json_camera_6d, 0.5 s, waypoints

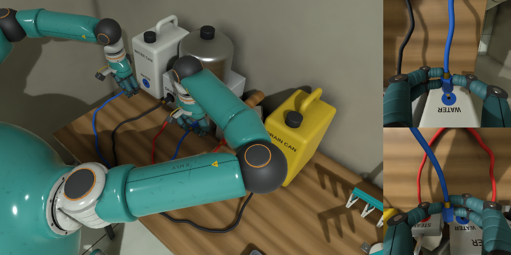R 4 8 906, 5 60 80, -74 -51 43, 9, tips 0 -14 127, 12 9 131, -12 15 131. L -218 -123 1041, 6 62 79, -68 -55 49, 12, tips 0 16 129, 12 -12 130, -12 -15 130. Base. Camera 762, 3 -67 -74
{"right": {"position": [0.004, 0.008, 0.906], "rotation": [-0.665, 0.616, -0.421, -0.745, -0.508, 0.433], "gripper": 0.009, "thumb": [0.000, -0.014, 0.127], "index": [0.012, 0.009, 0.131], "middle": [-0.012, 0.015, 0.131]}, "left": {"position": [-0.218, -0.123, 1.041], "rotation": [-0.733, 0.561, -0.384, -0.678, -0.553, 0.485], "gripper": 0.012, "thumb": [0.000, 0.016, 0.129], "index": [0.012, -0.012, 0.130], "middle": [-0.012, -0.015, 0.130]}, "base": [0.000, 0.000, 0.000]}

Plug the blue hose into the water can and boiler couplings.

{"right": {"position": [-0.016, 0.004, 0.964], "rotation": [-0.674, 0.612, -0.413, -0.736, -0.514, 0.440], "gripper": 0.000, "thumb": [0.000, 0.004, 0.115], "index": [0.012, -0.010, 0.119], "middle": [-0.012, -0.004, 0.120]}, "left": {"position": [-0.207, -0.114, 1.071], "rotation": [-0.738, 0.564, -0.370, -0.671, -0.557, 0.489], "gripper": 0.000, "thumb": [0.000, 0.001, 0.119], "index": [0.012, 0.000, 0.123], "middle": [-0.012, -0.001, 0.123]}, "base": [0.000, 0.000, 0.000]}
